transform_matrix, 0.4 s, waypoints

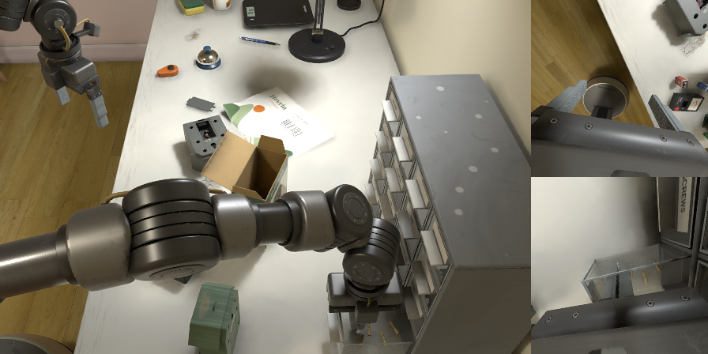R 548 -688 27, 2 -2 -100, 62 -78 3, 2. L 526 -45 189, 0 0 -100, 0 -100 0, 110. Camera 123 -819 826, 54 42 -73, 61 -79 0
right matrix: 0.785 0.619 0.025 0.548 0.620 -0.784 -0.022 -0.688 0.006 0.033 -0.999 0.027; gripper: 0.002
left matrix: 1.000 0.000 0.000 0.526 0.000 -1.000 0.001 -0.045 0.000 -0.001 -1.000 0.189; gripper: 0.110

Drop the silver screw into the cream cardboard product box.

right matrix: 0.790 0.612 0.024 0.541 0.613 -0.790 -0.022 -0.672 0.006 0.032 -0.999 0.147; gripper: 0.000
left matrix: 1.000 0.000 0.000 0.526 0.000 -1.000 0.000 -0.045 0.000 0.000 -1.000 0.189
